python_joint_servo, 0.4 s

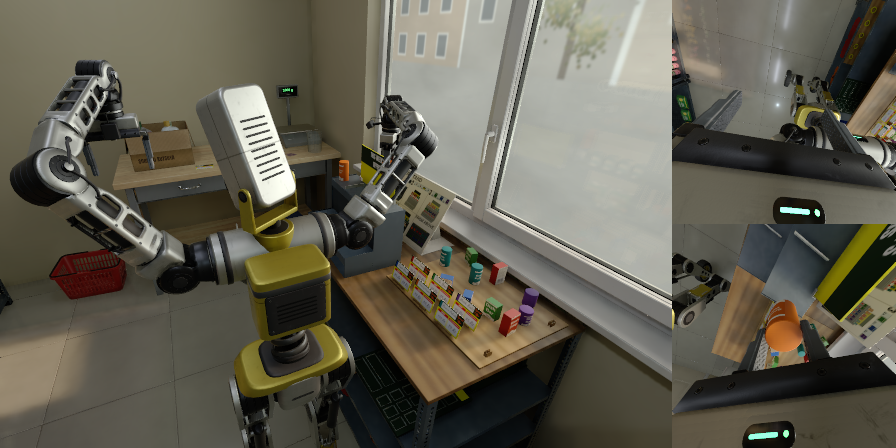R joints -2 136 -5 74 -44 96 -58, 348 -520 449, 0 -1 -100, 68 -73 0, 45. L joints 8 146 26 86 -29 115 -159, 271 298 584, 0 0 -100, 0 -100 0, 110. Torso joints 468. Base. Camera -704 168 874, 80 -36 -48, -41 -91 0
right.servo_j([-0.038, 2.370, -0.088, 1.286, -0.775, 1.678, -1.010])
right.gripper.move(0.045)
left.servo_j([0.143, 2.552, 0.456, 1.500, -0.498, 2.011, -2.773])
left.gripper.move(0.110)
torso.move(0.468)
base.move(0.000, 0.000, 0.000)

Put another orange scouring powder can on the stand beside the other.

right.servo_j([-0.034, 2.370, -0.089, 1.287, -0.775, 1.679, -1.009])
right.gripper.move(0.034)
left.servo_j([0.145, 2.551, 0.455, 1.502, -0.498, 2.012, -2.773])
base.move(0.121, 0.000, 0.003)
